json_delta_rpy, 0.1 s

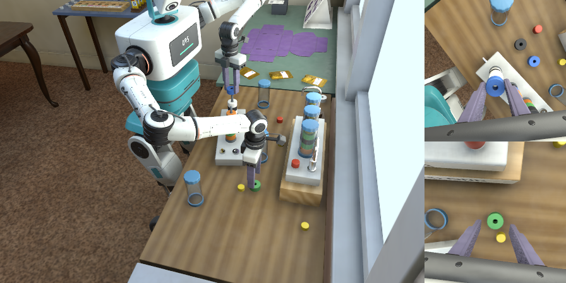R 514 -225 56, -1 0 -100, 8 -100 0, 64. L 279 113 182, 0 0 -100, 97 -25 0, 41. Base. Camera 795 -985 946, -38 65 -66, 89 45 -7

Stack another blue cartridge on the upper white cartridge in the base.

{"right": {"position": {"x": 0.6, "y": -0.3, "z": -0.9}, "rotation": {"roll": -0.1, "pitch": 0.2, "yaw": 0.3}}, "left": {"position": {"x": -0.5, "y": -0.1, "z": 0.1}, "grip": 0.01}}
